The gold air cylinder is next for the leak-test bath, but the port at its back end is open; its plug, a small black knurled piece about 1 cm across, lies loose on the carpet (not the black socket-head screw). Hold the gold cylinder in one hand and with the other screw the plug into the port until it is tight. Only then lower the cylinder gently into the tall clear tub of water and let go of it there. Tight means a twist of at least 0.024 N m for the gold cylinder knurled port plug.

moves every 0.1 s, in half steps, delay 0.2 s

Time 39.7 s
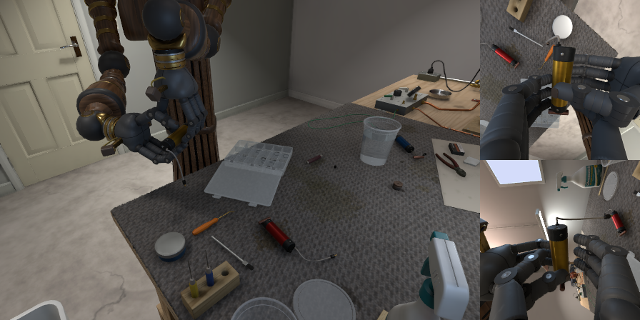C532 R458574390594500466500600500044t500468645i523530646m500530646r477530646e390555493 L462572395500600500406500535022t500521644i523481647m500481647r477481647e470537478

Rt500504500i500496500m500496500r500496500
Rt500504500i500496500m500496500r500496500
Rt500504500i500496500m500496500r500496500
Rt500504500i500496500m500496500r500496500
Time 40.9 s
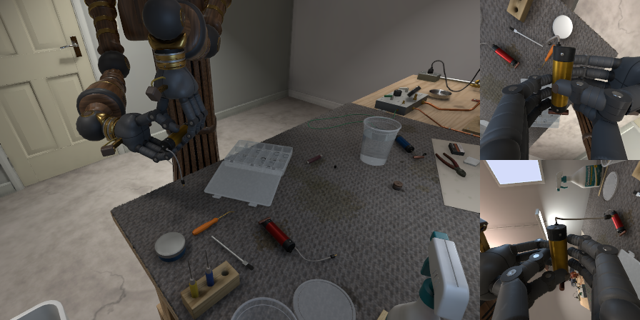C532 R458574390594500466500600500025t500477645i523520646m500520646r477520646e390556493 L462572395500600500406500535022t500521644i523481647m500481647r477481647e470537478

Rt500531484i500482494m500483494r500483494
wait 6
Lt500490497i500506498m500506498r500506498
Lt500501500i500501500m500501500r500501500
Lt500501500i500498500m500498500r500498500
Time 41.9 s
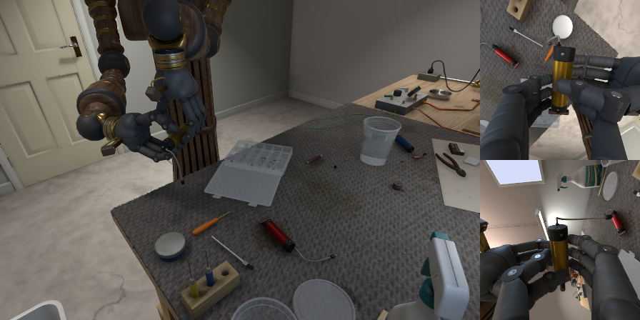C532 R458574390594500466500600500022t500480644i523519646m500519646r477519646e390555493 L462572395500600500406500535022t500521645i523481646m500481646r477481646e470537478

Lt500502500i500497500m500497500r500497500
Lt500503500i500496500m500496500r500496500
Lt500506500i500493500m500493500r500493500
Lt500506500
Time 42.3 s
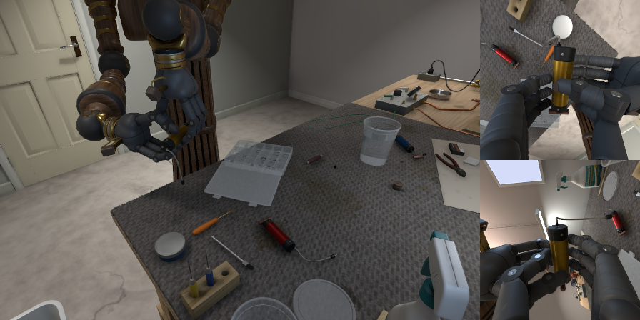C532 R458574390594500466500600500022t500480644i523519646m500519646r477519646e390556493 L462572395500600500406500535027t500524645i523479647m500479647r477479647e470537478

Lt500504500
hold
Lm500499500r500499500
L500492502
L500480500
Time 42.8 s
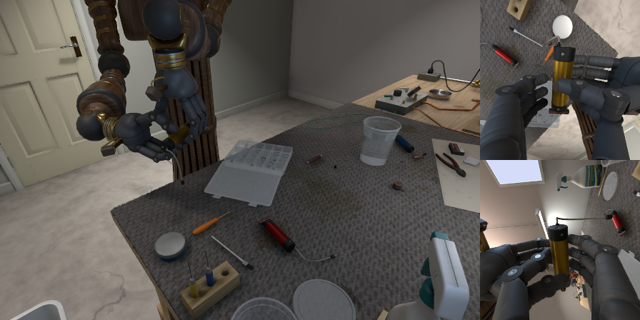C532 R458574390594500466500600500022t500480644i523519646m500519646r477519646e390555493 L462572395500600500406500535039t500530645i523473647m500473647r477473647e470537478

L502468500498500500500
L506462499492500501500
L516458496486500502500
L529458492484500500500
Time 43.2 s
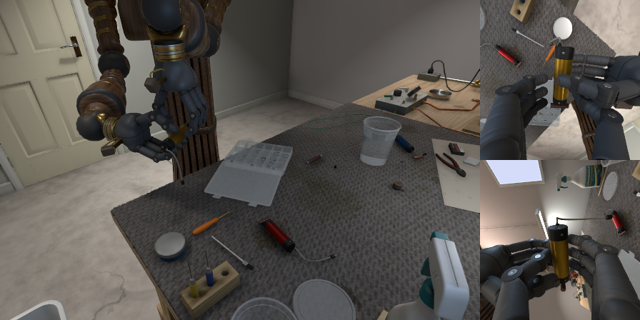C532 R458574390594500466500600500022t500480644i523519646m500519646r477519646e390555493 L463567395500600498406500535040t500530645i523472647m500472647r477472647e470536477

R500498502t500530485i500482492m500482493r500482493 L537462491486500500500
L535472490490500501500
L529480490492500501500
L523482491494500499500
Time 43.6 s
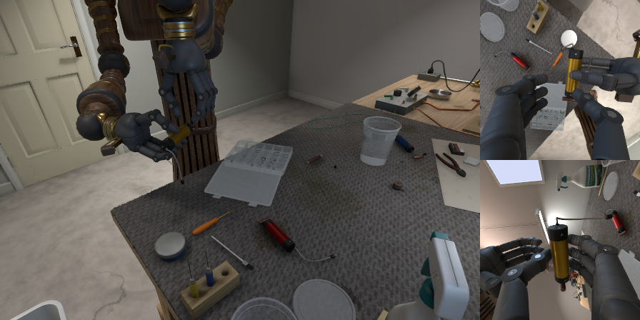C532 R458574390594500466500600500022t500480644i523519646m500519646r477519646e390555493 L469559393499599488406504535040t500530645i523472647m500472647r477472647e472538478

L516486496
L508492499498500500500
hold
hold
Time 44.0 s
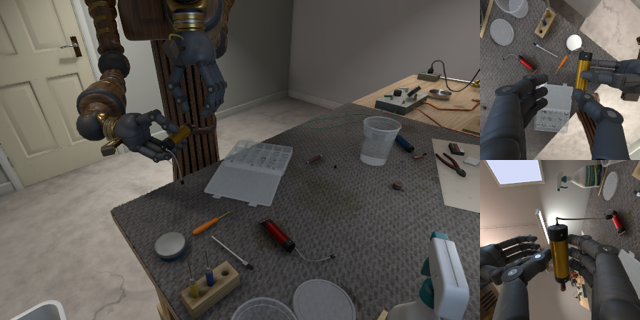C532 R458574390594500466500600500022t500480644i523519646m500519646r477519646e390556493 L473556391499599484406505534040t500530645i523472647m500472647r477472647e476538477

hold
Lt500502501i500496501m500497501r500496501
Lt500513504i500483502m500486503r500483502
Lt500526504i500457500m500470503r500457500
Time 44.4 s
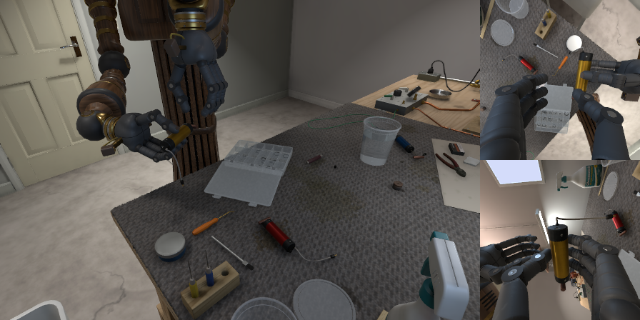C532 R458574390594500466500600500022t500480644i523519646m500519646r477519646e390556493 L473556391499599484406505534040t500530645i523472647m500472647r477472647e476538477

Lt500537501i500435485m500461500r500435485
Lt500534497i500444481m500467497r500444481
hold
Lt500514496i500486490r500486490
